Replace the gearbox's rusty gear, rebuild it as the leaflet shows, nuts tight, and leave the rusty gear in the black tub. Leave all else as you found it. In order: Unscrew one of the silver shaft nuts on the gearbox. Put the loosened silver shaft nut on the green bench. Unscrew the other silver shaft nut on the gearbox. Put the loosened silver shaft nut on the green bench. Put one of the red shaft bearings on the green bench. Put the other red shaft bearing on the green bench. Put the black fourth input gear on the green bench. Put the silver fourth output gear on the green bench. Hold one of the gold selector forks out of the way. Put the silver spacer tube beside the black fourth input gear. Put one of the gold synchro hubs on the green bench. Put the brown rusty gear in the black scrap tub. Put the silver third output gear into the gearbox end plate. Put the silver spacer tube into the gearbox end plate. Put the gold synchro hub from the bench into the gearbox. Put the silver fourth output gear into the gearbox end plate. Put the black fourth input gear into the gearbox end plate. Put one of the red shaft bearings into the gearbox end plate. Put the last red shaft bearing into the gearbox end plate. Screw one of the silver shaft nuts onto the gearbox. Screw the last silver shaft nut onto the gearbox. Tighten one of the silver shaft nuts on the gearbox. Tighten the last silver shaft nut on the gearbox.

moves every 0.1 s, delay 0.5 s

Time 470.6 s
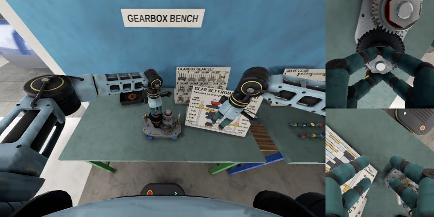C552 R564604314500600500418500443026t519479631i519521630m481522631r481479631e621541263 L488625344500600500533500406002t520509628i519491630m481499628r481509630e425554302 E500552

hold
L502499498t499492496i500526485m500515489r500474485
L502497498t499500500i500512493m500502497r500488493
L502494498t499510503i500495500m500485503r500505500
L502489498t499513504i500489501m500479504r500511501
L501482498t499514504i500488501m500477504r500512501
L501477498t498511502m500480502r500511500
L500482499t498504500i500496500m500490501r500504500
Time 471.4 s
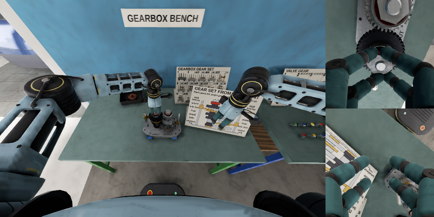C552 R564604314500600500418500443026t519479631i519521630m481522631r481479631e621541263 L488625344500600500516500401001t521508627i519490630m481500627r481510630e426554302 E500552

L499489499t499499500m500499500
Li500501500m500504500
Lt500498500r500499500
hold
hold
